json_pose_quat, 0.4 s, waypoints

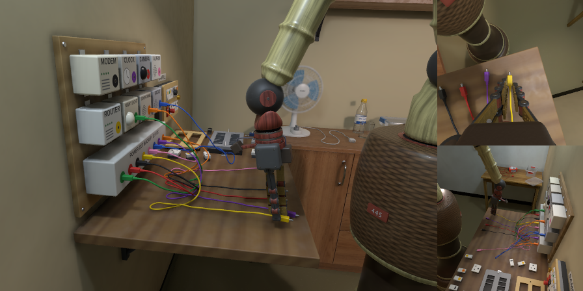R 477 -61 42, -15 13 -98, 68 74 0, 11. Base. Camera 859 451 405, -38 -87 -31, -92 38 4
{"arm": {"position": [0.477, -0.061, 0.042], "rotation": [0.094, -0.362, -0.927, -0.034], "gripper": 0.011}, "base": [0.000, 0.000, 0.000]}

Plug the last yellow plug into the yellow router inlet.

{"arm": {"position": [0.524, -0.087, 0.182], "rotation": [0.085, -0.526, -0.845, -0.048], "gripper": 0.000}}
